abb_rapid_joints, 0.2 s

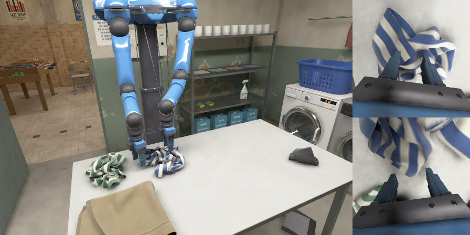R joints 7 13 74 0 -87 67, 507 -266 875, 0 0 -100, 96 28 0, 63. L joints -37 32 51 0 -83 -51, 506 -103 914, 0 0 -100, 100 5 0, 47. Torso joints 837. Base. Camera 1393 -415 1476, -85 35 -39, 39 92 -3
T_ROB_R: MoveAbsJ [6.8,12.7,73.8,0.1,-86.7,67.1], vmax, fine, tool0;
T_ROB_R: g_MoveTo 62.8;
T_ROB_L: MoveAbsJ [-36.8,31.7,51.5,-0.1,-83.3,-50.6], vmax, fine, tool0;
T_ROB_L: g_MoveTo 46.9;
Set_torso [836.9];
Set_base [0.0,0.0,0.0];

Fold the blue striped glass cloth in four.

T_ROB_R: MoveAbsJ [6.7,13.0,70.7,0.1,-83.8,67.1], vmax, fine, tool0;
T_ROB_L: MoveAbsJ [-36.8,32.5,47.7,-0.1,-80.2,-50.4], vmax, fine, tool0;
Set_base [0.1,0.1,0.0];
